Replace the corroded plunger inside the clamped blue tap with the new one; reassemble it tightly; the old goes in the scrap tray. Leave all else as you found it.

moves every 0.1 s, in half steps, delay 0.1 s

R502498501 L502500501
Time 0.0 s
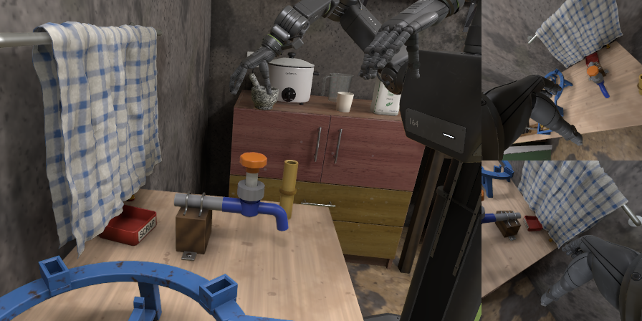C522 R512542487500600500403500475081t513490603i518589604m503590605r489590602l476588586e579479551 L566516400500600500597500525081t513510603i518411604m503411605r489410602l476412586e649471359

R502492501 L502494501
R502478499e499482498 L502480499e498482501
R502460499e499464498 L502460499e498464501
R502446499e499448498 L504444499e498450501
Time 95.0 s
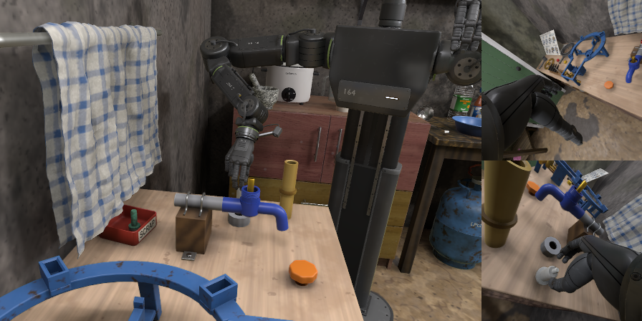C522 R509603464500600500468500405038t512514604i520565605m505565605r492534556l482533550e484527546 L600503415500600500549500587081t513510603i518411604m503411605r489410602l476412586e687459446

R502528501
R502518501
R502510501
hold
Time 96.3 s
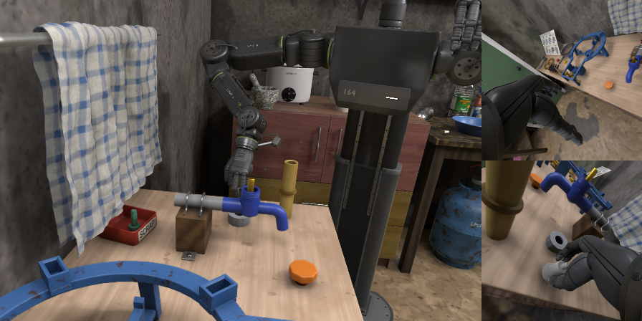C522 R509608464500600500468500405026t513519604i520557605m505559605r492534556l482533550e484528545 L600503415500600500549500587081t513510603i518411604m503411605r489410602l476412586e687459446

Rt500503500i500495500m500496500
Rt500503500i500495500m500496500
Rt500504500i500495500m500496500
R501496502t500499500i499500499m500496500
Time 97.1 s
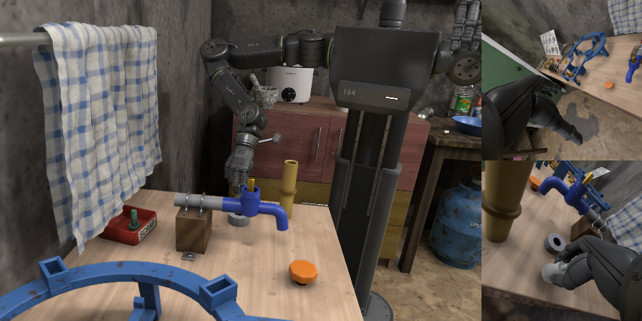C522 R509603464500600500468500405018t513522604i520552605m505554604r492534554l482533549e484526546 L600503415500600500549500587081t513510603i518411604m503411605r489410602l476412586e687459446

R508396433500490500500l501500498
R509392414500486500500t501511497i499493498m500495498r500500498l500500498e492464442
R510394402500484500500r500500498l500500498e493460425
R511394397500484500500t501512497r500500498l500500498e497456416
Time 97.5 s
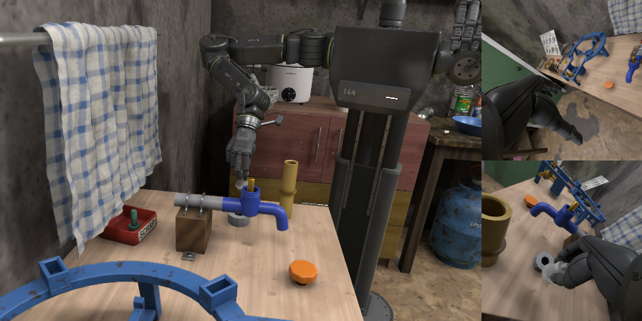C522 R510588454500600500473500404018t513523604i520552606m505554605r492533552l482533547e483523542 L600503415500600500549500587081t513510603i518411604m503411605r489410602l476412586e687459446

R510394395500484500500r500500498e500456413
R510392395498484501500r500500498l500501498e508454410
R510394395498484501500t501513496i498493497m500495498r500501498
R512400395498484501500m500494498l500501498
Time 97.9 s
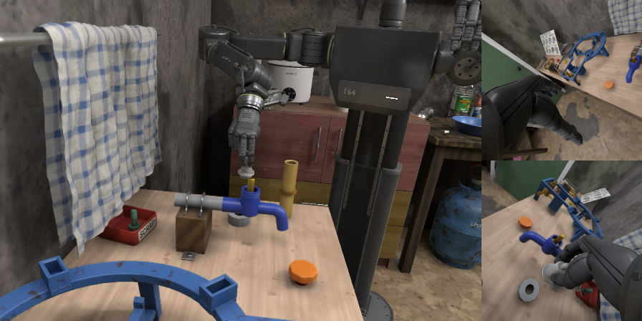C522 R511570435500600500483500402018t512522604i520551605m505554605r492534549l482534544e483514525 L600503415500600500549500587081t513510603i518411604m503411605r489410602l476412586e687459446

R512424401498484501500t501514496r500501499
R510450410498486501500i499492498r500501499
R508480433498490501500t502515496l500501499
R505502457498494501500i498491497m499493497
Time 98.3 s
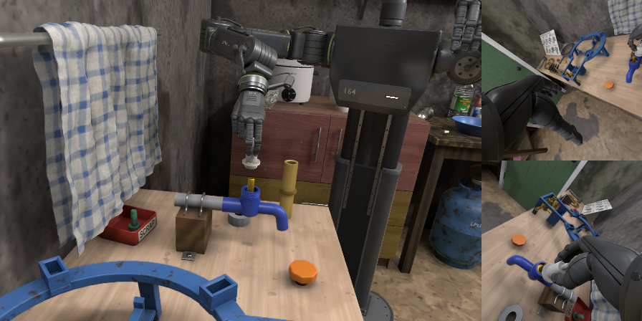C522 R512561421500600500490500401018t512523604i520552605m506554605r492535548l482535543e485510515 L600503415500600500549500587081t513510603i518411604m503411605r489410602l476412586e687458446

R502512479r499501499
R500514492
hold
R501504502
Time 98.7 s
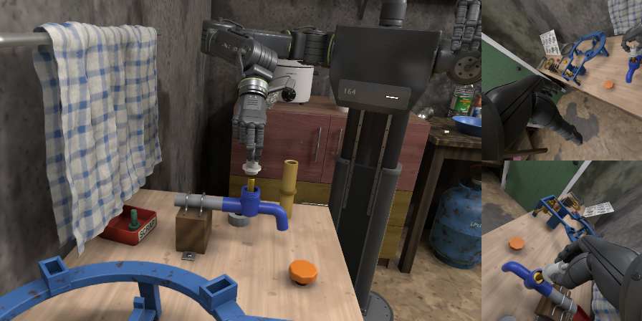C522 R512562417500600500492500400017t512523604i520551605m505553605r491536547l482536543e487511510 L600503415500600500549500587081t513510603i518411604m503411605r489410602l476412586e687458446

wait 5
R501498504
hold
hold
hold
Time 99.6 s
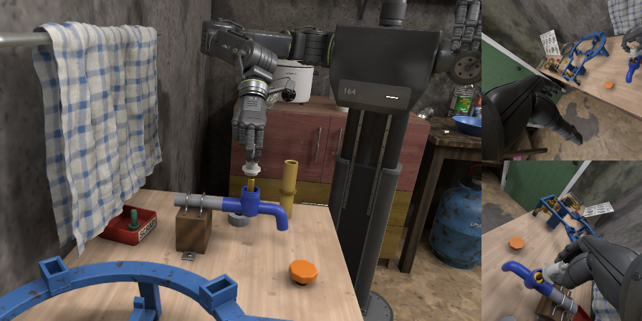C522 R512563417500600499492499400017t512523604i520551605m505553605r491536547l481536543e487511511 L600503415500600500549500587081t513510603i518411604m503411605r489410602l476412586e687458446

R502508501
R504516501
R504524501t501516496r500501500
R504526501
R502528501
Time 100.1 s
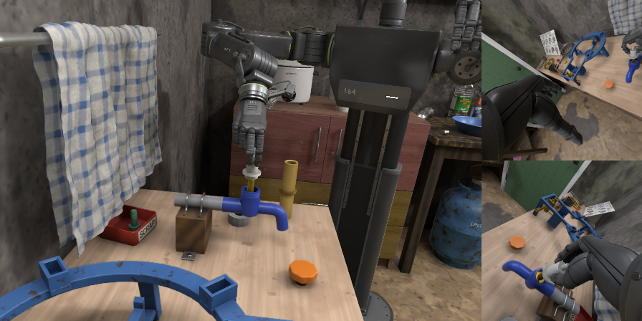C522 R513566417500600500492500400017t512523604i520551605m505553605r491536547l481536543e487513510 L600503415500600500549500587081t513510603i518411604m503411605r489410602l476412586e687458446

R501530502
R501530502e503508495
R501530502
R501526502
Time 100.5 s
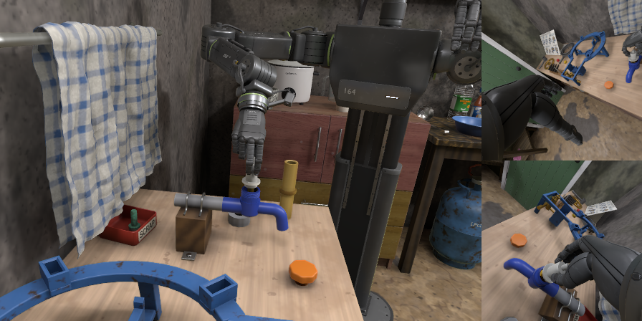C522 R513571417500600500492499400017t512523604i520551605m505553605r491536547l481536543e487514510 L600503415500600500549500587081t513510603i518411604m503411605r489410602l476412586e687458446

R501524504
R501518504
R501514502
hold
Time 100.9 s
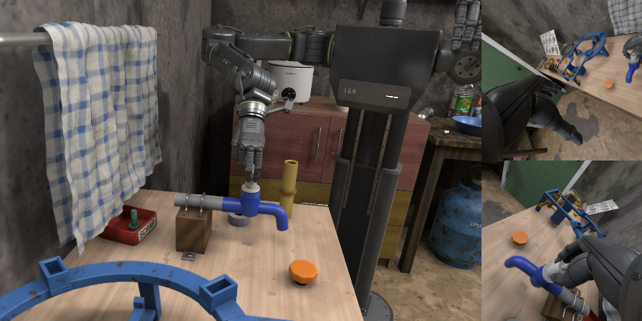C522 R513574417500600499492499400017t512523604i520551605m505553605r491536547l481536543e487516509 L600503415500600500549500587081t513510603i518411604m503411605r489410602l476412586e687458446

hold
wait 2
Rt500508498i500496499m500497499
R501504502502498499500t500501500i500501500m500500501
Rt500499500m500501500
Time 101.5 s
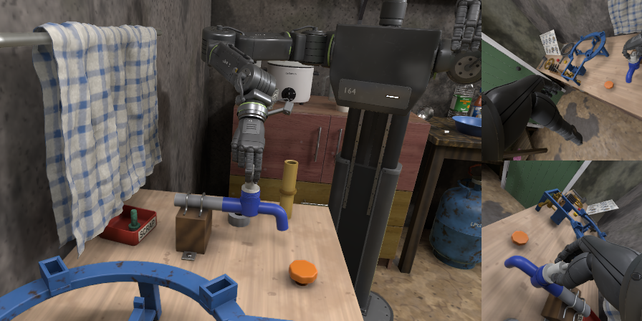C522 R513574417500600499492499400018t512522604i520551605m504553604r491536547l481536543e487516509 L600503415500600500549500587081t513510603i518411604m503411605r489410602l476412586e687458446

R501502502500500500500t500499500i500502500m500502500
Rt500498500i500502500m500502500
R501496504500500500500t500497500i500503500m500503500
R501480504t500492500i500510500m500509500r500498502l500499503
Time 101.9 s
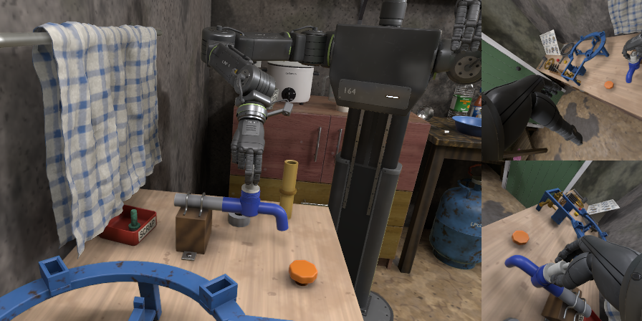C522 R512575417500600500492500400022t512520605i520554605m504556605r491536547l481536543e487516509 L600503415500600500549500587081t513510603i518411604m503411605r489410602l476412586e687458446

R501458504t501488500i500515500m500514500r500499502
R501438502t501485500i500518500m501517500r500498505l500499503
R502424506t501483500i500518500m501518500r500500504l501498504
R497424528t500488500i500513500r500500503
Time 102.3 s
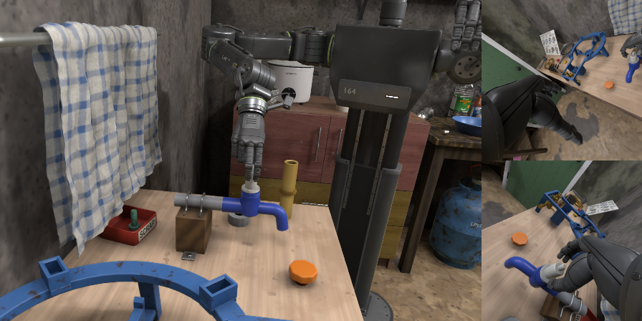C522 R512570417500600500492500400047t512509605i520568606m505569605r491535550l481534545e487514510 L600503415500600500549500587081t513510603i518411604m503411605r489410602l476412586e687458446

R493434556500502500500m500506500r500500502l500500501
R486464591r500500502l500500501e478486585
R482494615500504500500l500500501e476498608
R479528626e481512617
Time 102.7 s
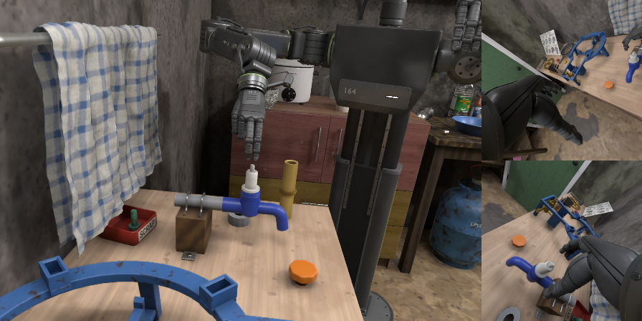C522 R511560426500600500492500400072t512497605i520581606m505581605r491534554l482533548e484510521 L600504415500600500549500587081t513510603i518411604m503411605r489410602l476412586e687459446

R482550619r500500501l501500501
R489576586502502499500
R495598549r500499501
R500610521
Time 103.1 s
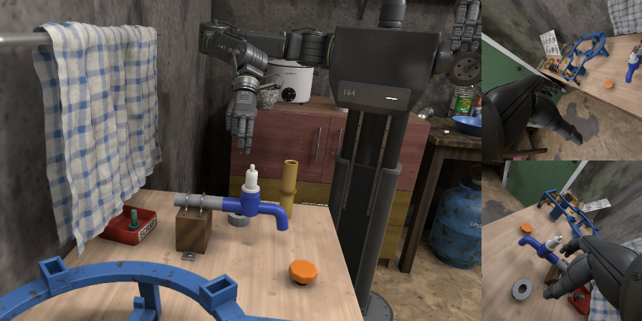C522 R508568443500600499490499400072t512497605i520581606m505581605r491534555l482533550e482514535 L600503415500600500549500587081t513510603i518411604m503411605r489410602l476412586e687459446

R500618508
R503618503
R503618503e504542476
R503608503e505540474
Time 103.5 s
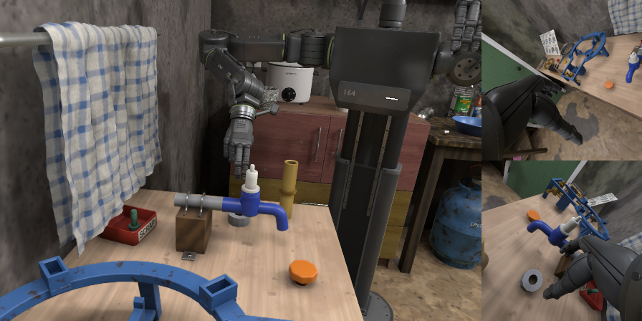C522 R508584444500600500490500401072t512497605i520581606m505581605r491534555l482533550e483520534 L600503415500600500549500587081t513510603i518411604m503411605r489410602l476412586e687459446

R501596504e506538477
R503576503e505532482
R502554501
R502534501
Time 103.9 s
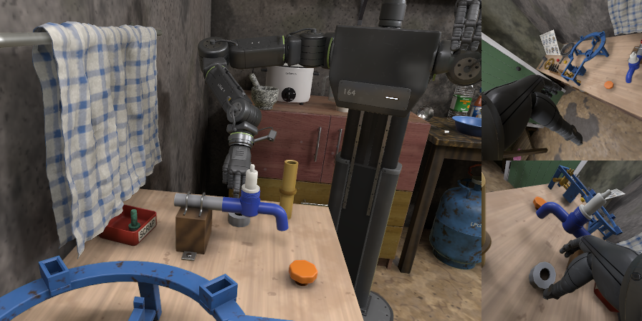C522 R508601444500600500490500401072t512497605i520581606m505581605r491534555l482533550e483527530 L600503415500600500549500587081t513510603i518411604m503411605r489410602l476412586e687459446

R501522502
hold
hold
hold
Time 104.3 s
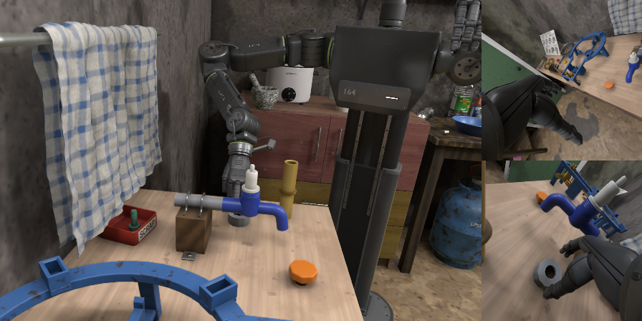C522 R508605444500600500490500401072t512497605i520581606m505581605r491534555l482533550e484528529 L600503415500600500549500587081t513510603i518411604m503411605r489410602l476412586e687459446

hold
R502516501
R501532502
R501542502
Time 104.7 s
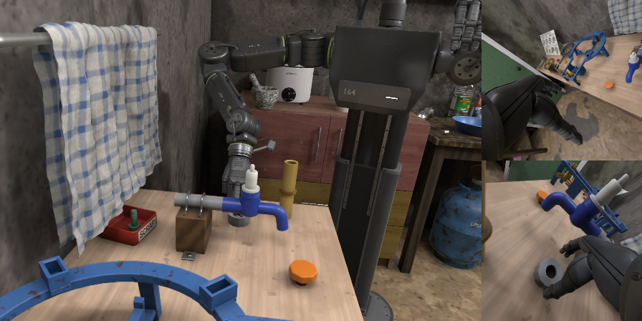C522 R508606444500600500490500401072t512497605i520581606m505581605r491534555l482533550e484528529 L600503415500600500549500587081t513510603i518411604m503411605r489410602l476412586e687459446

R500538500
R502530501
R500520500
hold
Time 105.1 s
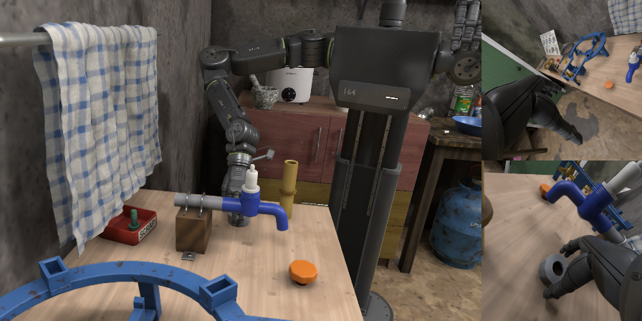C522 R508613444500600500490500401072t512497605i520581606m505581605r491534555l482533550e485532528 L600503415500600500549500587081t513510603i518411604m503411605r489410602l476412586e687459446

hold
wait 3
Rt500502500i500498500m500497500
Rt500504500i500496500m500495500
Rm500495500
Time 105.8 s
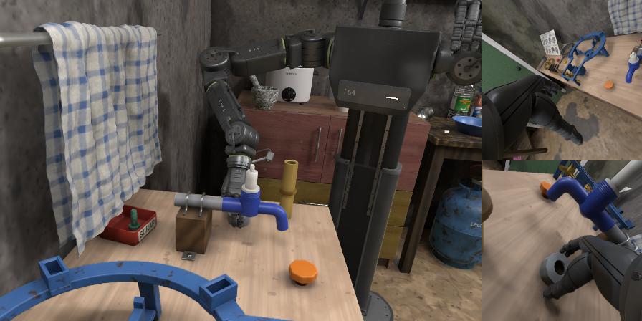C522 R508613444500600500490500401071t512497605i520581606m505580605r491534555l482533550e485533528 L600503415500600500549500587081t513510603i518411604m503411605r489410602l476412586e687459446

Rt500503500i500496500m500495500
R502500501t500503500i500496500m500495500
Rt500503500i500496500m500495500
Rt500503500i500496500m500495500
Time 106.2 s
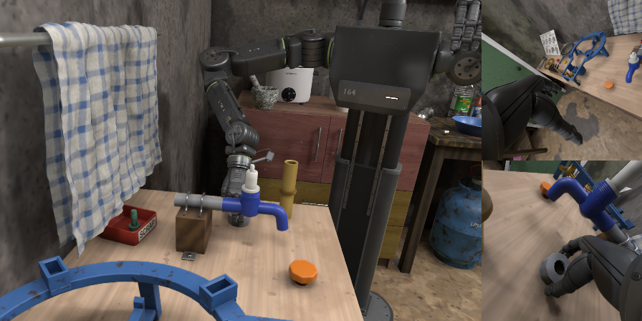C522 R508613444500600500490500401059t513502605i520575606m505573605r491534555l482533550e485533528 L600503415500600500549500587081t513510603i518411604m503411605r489410602l476412586e687459446

Rt500503500i500496500m500495500
Rt500503500i500496500m500495500
R501494502t500498500i500496500m500501500
R501478502i500496500m500501500
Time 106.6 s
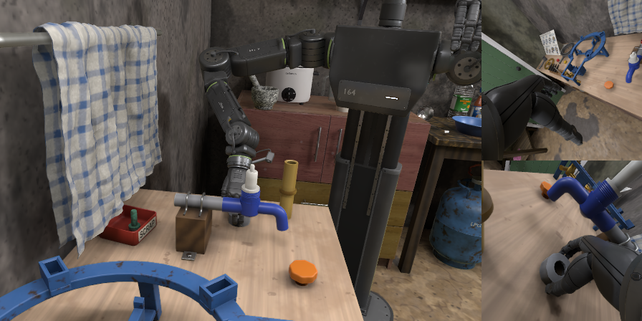C522 R508614444500600500490500401053t513504605i520570606m505569605r491534555l482533550e485533528 L600503415500600500549500587081t513510603i518411604m503411605r489410602l476412586e687459446

R501458502t500499500i500496500
R502438501t500507500i500499499m500496499
R502422501t501520499i499494499m500491498r500500498l500500498
R502414501t502530496i499489498m500486497e490454517
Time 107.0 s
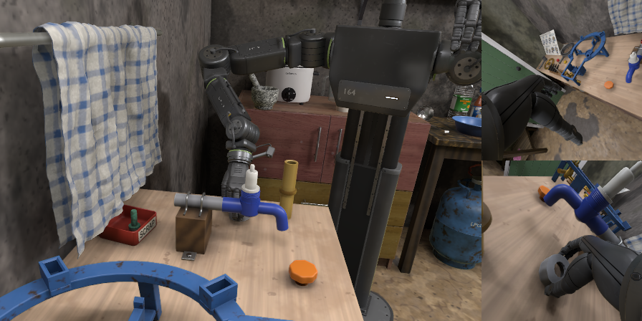C522 R508607444500600500490500401053t512503605i520568605m505569605r491534555l482533550e484529530 L600503415500600500549500587081t513510603i518411604m503411605r489410602l476412586e687459446

R502410501t502530496i499486498m500486497r500500497
R501410504t502530495i499484498m500484497l501500498
R502408501r500500498
R502408501m499484496r500500498l501501498
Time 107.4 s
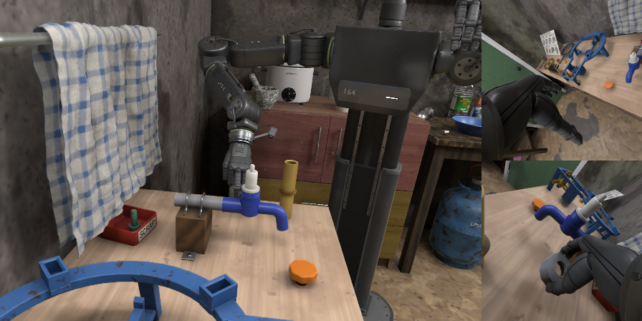C522 R508595444500600500490500401050t513506605i520568605m505568605r492534553l482533547e483524532 L600503415500600500549500587081t513510603i518411604m503411605r489410602l476412586e687459446

R502410501r500500498l500500498
R501410502
R502408501r500500498l500500498
R502408501e499464511 Le498500499
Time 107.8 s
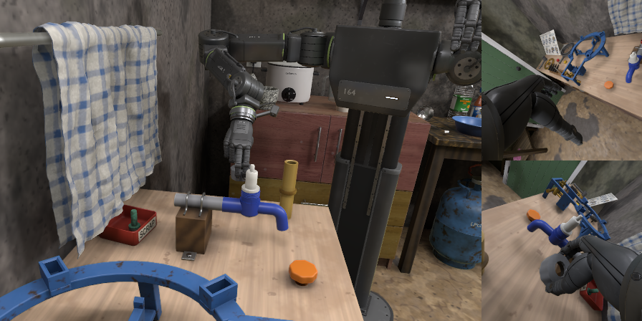C522 R508581444500600500490500401050t513505605i520567605m505568605r492533550l482533545e482518535 L600503415500600500549500587081t513510603i518411604m503411605r489410602l476412586e687459446

R502410499500496500500e500462508
R503418489500482500500r500501499l500501499
R508428475500462500500
R510444456500436500500
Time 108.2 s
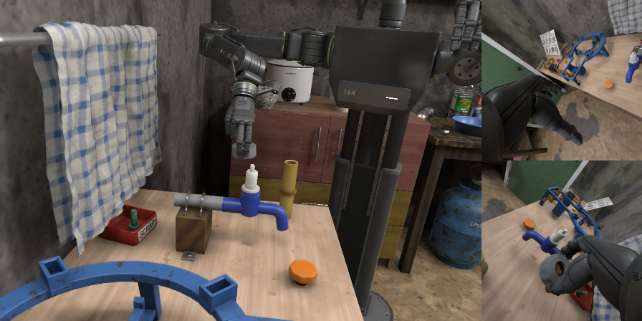C522 R508565443500600500495500400050t513505605i520567605m505568605r492534549l482534543e483512536 L600503415500600500549500587081t513510603i518411604m503411605r489410602l476412586e687459446

R512462440500416500500
R513474428499402498500r500501499l500501499
R514482423498396499500
R515484421498392499500
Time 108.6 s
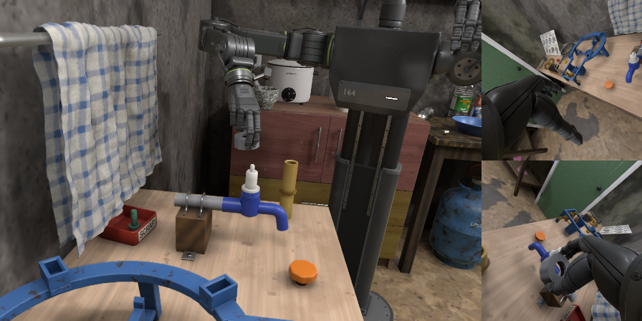C522 R509560435499600502531502405050t513505605i520567605m505568605r492535548l482535543e483511528 L600503415500600500549500587081t513510603i518411604m503411605r489410602l476412586e687459446

R518488422498390499500
R518494431498396499500
R515500444497404497500e554510375 Le498498499
R512506461497422497500e552500396
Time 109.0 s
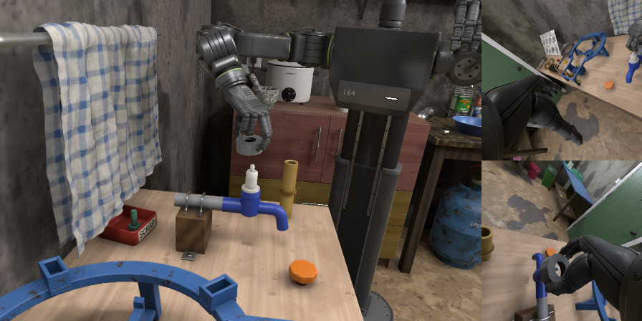C522 R511558421499600501583501444050t513505605i520567605m505568605r492535547l482535542e490515503 L600503415500600500549500587081t513510603i518411604m503411605r489410602l476412586e687459446

R508510477498438499500e546490419
R503510489498456501500e535488447
R501510498498470501500e524490466
R500508500499480502500t501531495m501485496r499501499e517492479
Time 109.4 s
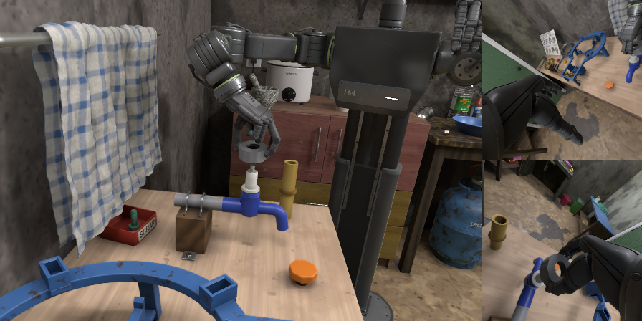C522 R512560417501600500597500474050t513505605i520567605m505568605r492535547l482535542e495513493 L600503415500600500549500587081t513510603i518411604m503411605r489410602l476412586e687459446

Re511494487
hold
hold
hold
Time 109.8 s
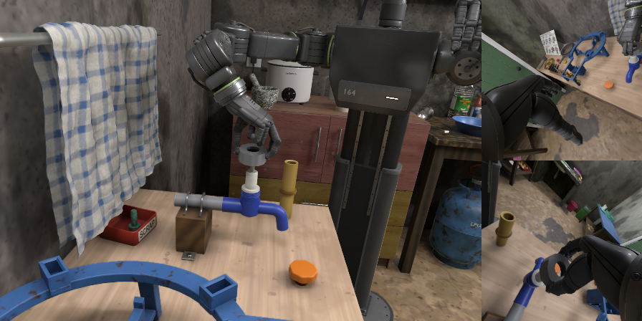C522 R512561417500600500598500481050t512505605i521567605m506568605r491536547l482535542e496512492 L600503415500600500549500587081t513510603i518411604m503411605r489410602l476412586e687459446

hold
R501514504
R501528504500498500500
R501542504
R501546504
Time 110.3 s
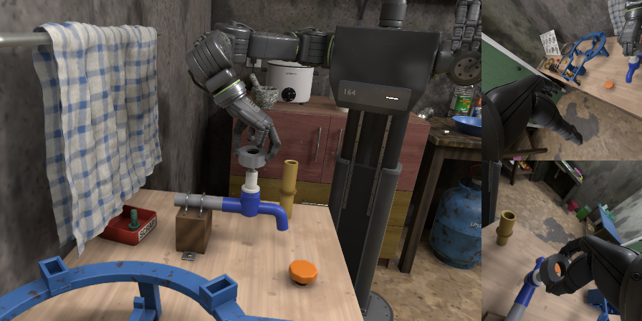C522 R512562417500600500598500481050t512505605i521567605m506568605r491536547l482535542e496513492 L600503415500600500549500587081t513510603i518411604m503411605r489410602l476412586e687459446

R503550503
R503550503
R503550503t503531495
R501546504e506520492
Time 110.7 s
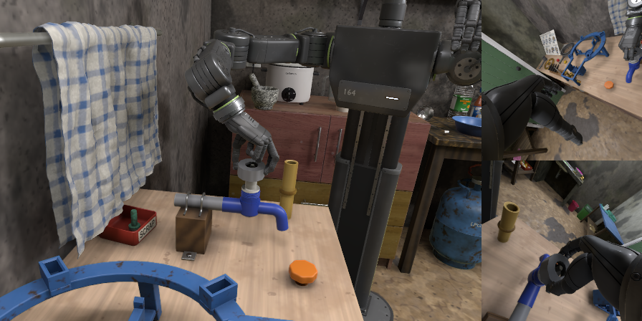C522 R512571417500600500598500482050t512505605i521567605m506568605r491536547l482535542e497518491 L600503415500600500549500587081t513510603i518411604m503411605r489410602l476412586e687459446

R501540502e507516490
R501530502
R501522502
R501516502
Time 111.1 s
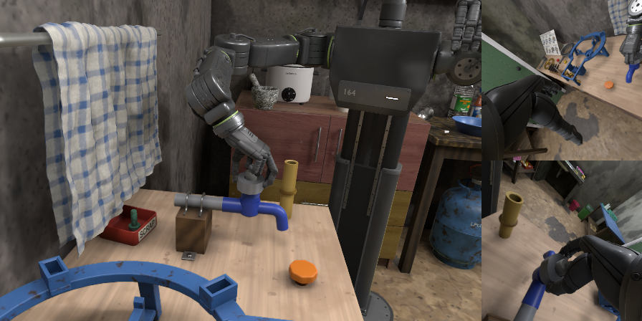C522 R512578417500600500598500482050t513505605i521567605m506568605r491536547l482535542e497520490 L600503415500600500549500587081t513510603i518411604m503411605r489410602l476412586e687459446

hold
hold
hold
hold
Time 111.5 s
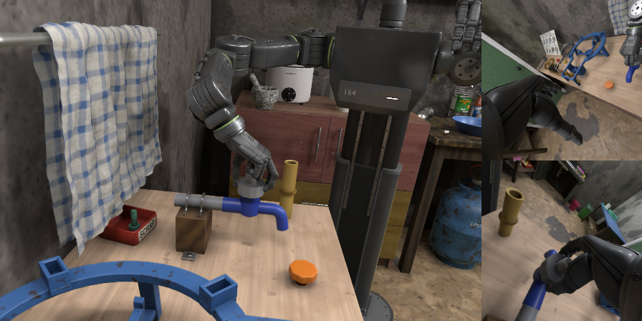C522 R513579417500600500598500482049t513506605i521568605m506568605r491536547l482535542e498521490 L600503415500600500549500587081t513510603i518411604m503411605r489410602l476412586e687459446

R497502503500526500500t503531494i497483497m499483495
R497502503500552500500
R497502503500582500500e458484564
R497502503499604498500
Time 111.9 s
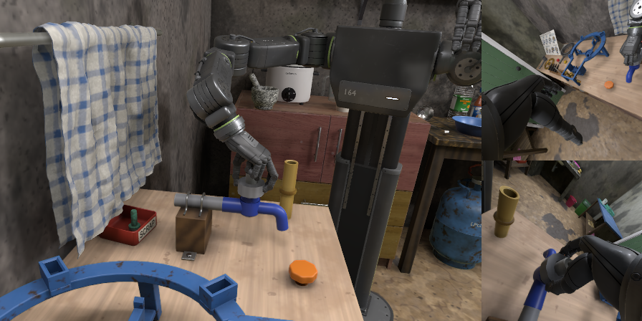C522 R513579417499600500594501467049t514506605i520568605m506568605r491536547l482535542e494520495 L600503415500600500549500587081t513510603i518411604m503411605r489410602l476412586e687459446

R497502503498616499500e461452569 Le498498499
R497502503498622499500
R497500505498616499500t500531494
R497500505497608497500
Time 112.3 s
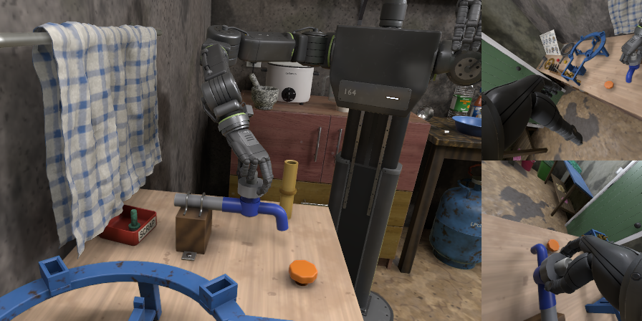C522 R512579416498600501557502418049t516506605i520568605m506568605r491536547l482535542e489511504 L600503415500600500549500587081t513510603i518411604m503411605r489410602l476412586e687459446

R500502506497600497500e510434497
R500500508497600497500e507472494
R500500506497602497500t499531494e504498493
R499498504496600499500
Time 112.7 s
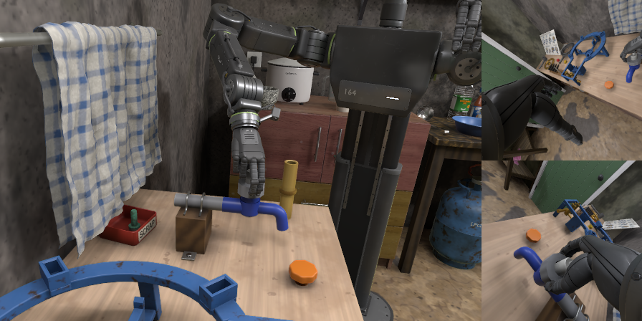C522 R512579417500600502505502400049t513507605i520568605m505569605r491536547l482535542e490503504 L600504415500600500549500587081t513510603i518411604m503411605r489410602l476412586e687459446

R499498504494588502500
R499498504496560501500
hold
R499498504498514501500
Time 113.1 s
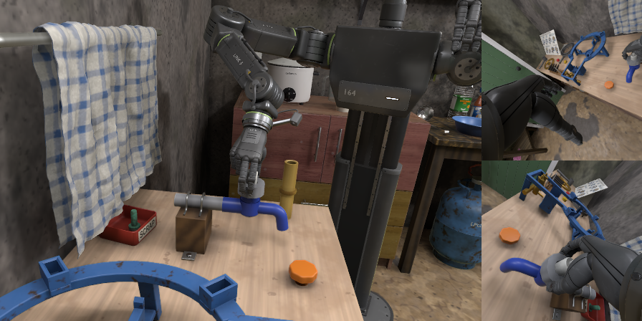C522 R512579417500600500463500407049t512507605i520568605m506569605r491536547l482535542e491504502 L600504415500600500549500587081t513510603i518411604m503411605r489410602l476412586e687459446

hold
hold
hold
R502500501500500500500t501521497i499487498m500487497
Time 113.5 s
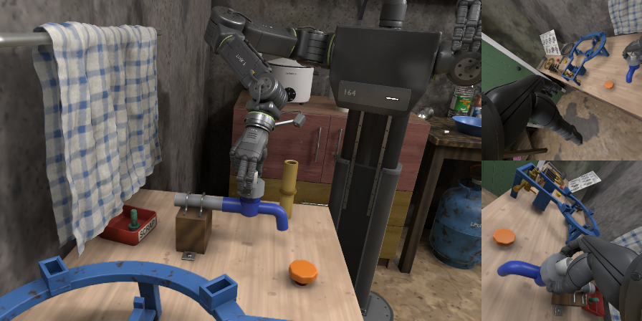C522 R512579417500600500460500408049t512507605i520568605m506569605r491536547l482535542e491504501 L600503415500600500549500587081t513510603i518411604m503411605r489410602l476412586e687459446

R506500498500498500500t500506500i500496500m500496500
R513502488500494500500t500499500i500501500m500501500
R520502476500490500500t500499500i500502500m500502500
R521502457498484501500t501499500i500503500m500502500
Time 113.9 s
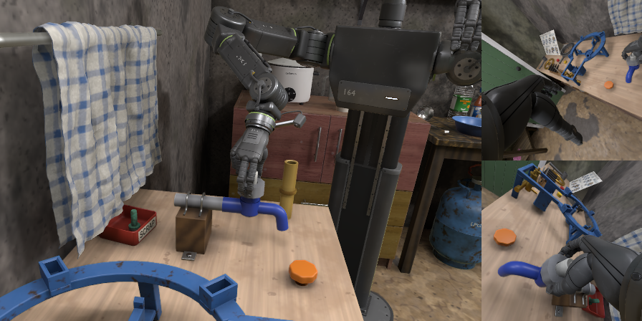C522 R514579415500600500462500408054t511503604i520569605m505570605r491536547l482535542e492505499 L600503415500600500549500587081t513510603i518411604m503411605r489410602l476412586e687459446

R517500443498480501500t501500500i500503500m500503500
R511500437498476501500t502500500i500506500m500506500r500500502l500500501e527500457
R501500437500476500500t499499500i500509500m500509500r501498505l501498503e526504459
R489500445500474500500t496501501i500508500r500499504l500499504e520506469
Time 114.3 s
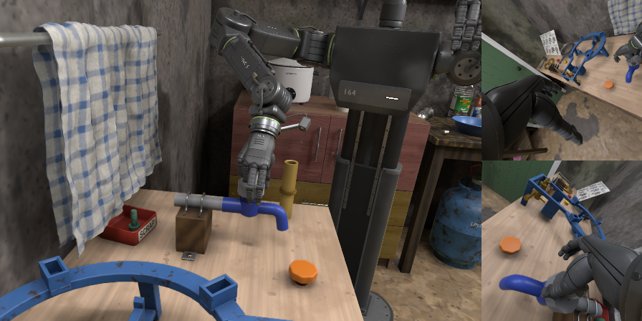C522 R516580408500600500471500404065t517497604i520574606m506575605r491536547l481535543e495506495 L600503415500600500549500587081t513510603i518411604m503411605r489410602l476412586e687459446

R477500456498474501500t494502501r500499506l501498505e513510480
R469500471498474501500t492504501e506508492
R461498486498474501500t490504500r500499504l500500502
R459500501498472501500t487502500l500500501
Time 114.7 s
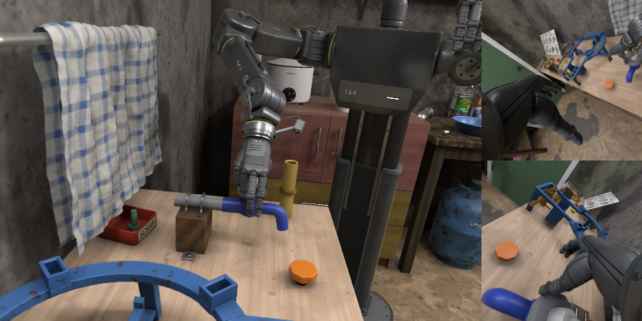C522 R513580400500600501486501401066t519502606i520580606m506580605r491534554l482533548e498506490 L600504415500600500549500587081t513510603i518411604m503411605r489410602l476412586e687459446

R458500514498472501500t487498499l500500501
R466500528498472501500t490494498
R476500540498474501500t494492498l500500501
R491500548498474501500t498491498
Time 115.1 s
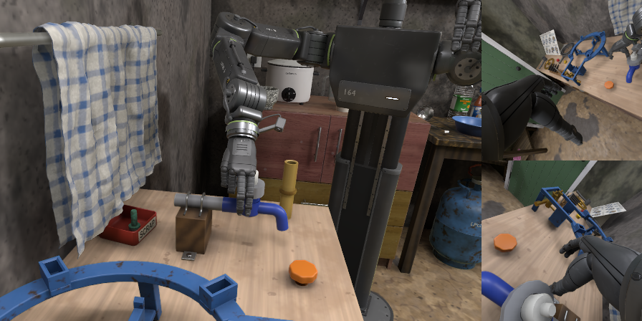C522 R508580401500600500499500400064t507504605i520580606m506580605r491534555l482533549e496508493 L600504415500600500549500587081t513510603i518411604m503411605r489410602l476412586e687459446

R504498553500474500500t502491498
R520500550500474500500t505492499
R533498545500474500500t507493499
R545498535499476498500t509496500e492500515
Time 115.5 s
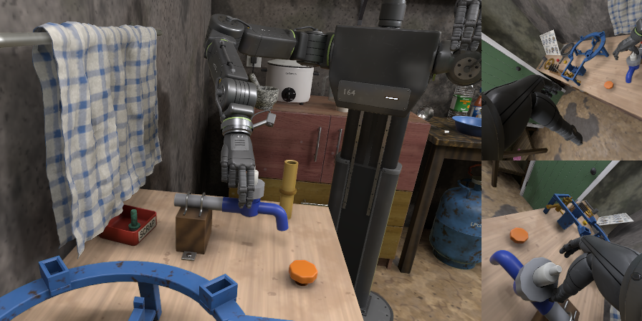C522 R508580409499600500513500401072t503496603i520580606m506580605r491534555l482533550e491509500 L600503415500600500549500587081t513510603i518411604m503411605r489410602l476412586e687459446

R554498522499476498500t510499501e499500502
R560498508500476500500t511502502e506498490
R563498495500474500500t511505502
R556498478500474500500t509508502
